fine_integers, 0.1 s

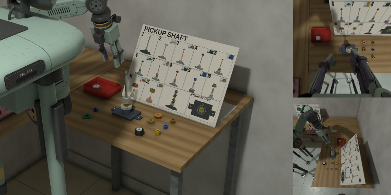R 576 26 227, 29 0 -96, 1 -100 0, 48. Base. Camera -683 -969 953, 73 49 -48, 56 -83 1
57625,2580,22735,-31073,-114,-4546,4849,0,0,0

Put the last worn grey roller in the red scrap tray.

59360,-1146,21735,-30966,-125,-5527,4849,1,-1,0
